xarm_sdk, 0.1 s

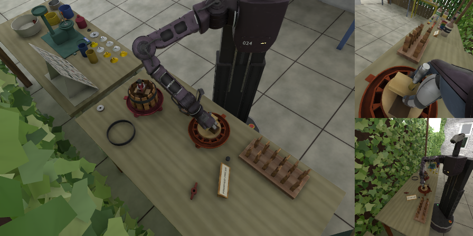R 321 -167 138, -34 11 -93, 63 77 -14, 32, tips 12 16 104, 19 60 105, 5 61 105, -9 36 47, -18 35 42. Base. Camera 916 -205 1082, -54 -10 -83, -9 99 -7
arm.set_servo_cartesian([321.2, -167.2, 138.0, -171.8, -19.4, 138.0])
arm.set_gripper_position(336)
arm.move_thumb(12.3, 15.7, 104.5)
arm.move_index(19.2, 59.8, 105.1)
arm.move_middle(5.0, 60.5, 105.0)
arm.move_ring(-8.6, 36.3, 46.7)
arm.move_little(-18.2, 34.8, 42.4)
base.move(0.0, 0.0, 0.0)

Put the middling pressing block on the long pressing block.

arm.set_servo_cartesian([321.1, -167.5, 136.9, -171.7, -19.3, 137.9])
arm.set_gripper_position(378)
arm.move_thumb(12.3, 12.7, 104.4)
arm.move_index(19.2, 63.3, 105.1)
arm.move_middle(5.0, 63.5, 105.0)
arm.move_ring(-8.7, 36.5, 46.3)
arm.move_little(-17.9, 34.8, 42.5)
base.move(-0.1, 0.0, 0.0)
